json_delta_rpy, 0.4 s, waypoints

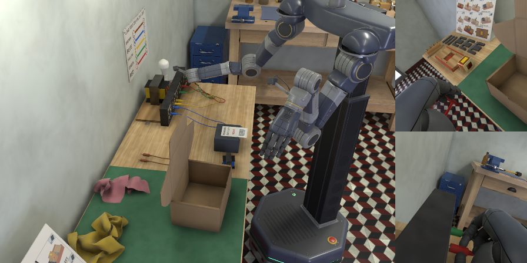R 380 -702 28, 9 -47 -88, -63 -71 31, 1, tips 17 35 106, 19 57 107, 6 45 63, -10 43 56, -22 41 51. L 448 302 306, 13 -17 -98, -78 -63 0, 96, tips 15 12 123, 21 -106 124, 4 -106 125, -13 -107 122, -28 -104 102. Base. Camera 1038 1193 1089, -29 -77 -57, -93 36 -1

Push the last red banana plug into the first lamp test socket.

{"right": {"position": {"x": 11.9, "y": -2.4, "z": 2.0}, "rotation": {"roll": 1.3, "pitch": -0.4, "yaw": 0.4}, "thumb": {"thumb_x": 4.0, "thumb_y": 24.1, "thumb_z": -16.0}, "index": {"index_x": 5.1, "index_y": -21.2, "index_z": -15.9}, "middle": {"middle_x": 0.0, "middle_y": 0.0, "middle_z": 1.0}, "ring": {"ring_x": 0.0, "ring_y": 0.0, "ring_z": 1.0}, "little": {"little_x": 0.4, "little_y": 0.0, "little_z": 0.1}}, "left": {"position": {"x": 0.3, "y": -0.1, "z": 0.1}, "rotation": {"roll": 0.3, "pitch": -0.3, "yaw": 0.0}}, "base": {"forward": 0.0, "left": -0.1, "turn_left": 0.0}}
